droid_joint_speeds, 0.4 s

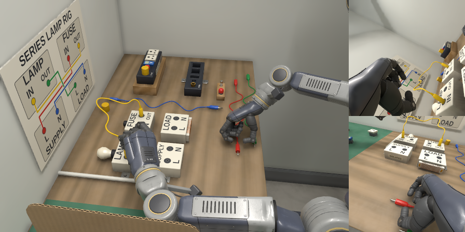R joints 73 -39 -46 112 18 -67 -32, 374 -67 16, 0 50 -87, 100 0 0, 15, tips 17 26 106, 17 68 108, 6 43 75, -10 40 66, -21 39 59. L joints 30 42 -42 48 123 -61 -125, 655 101 144, 62 -59 -52, 1 67 -74, 15, tips 17 -26 106, 17 -69 108, 6 -43 74, -10 -40 66, -22 -39 59. Torso joints 588. Base. Camera 467 650 698, 11 -77 -63, -99 -13 -1

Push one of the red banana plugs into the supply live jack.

[0.00, -0.03, 0.05, -0.12, 0.06, 0.13, -0.11, 0.84, 0.000, 0.000, 0.000, 0.000, 0.000, 0.000, 0.000, 0.000, 0.000, 0.000, 0.000, 0.000, 0.000, 0.000, 0.000, 0.00, 0.00, 0.00, 0.00, 0.00, 0.00, 0.00, 0.84, 0.000, 0.000, 0.000, 0.000, 0.000, 0.000, 0.000, 0.000, 0.000, 0.000, 0.000, 0.000, 0.000, 0.000, 0.000, 0.001, 0.000, 0.000, 0.000]
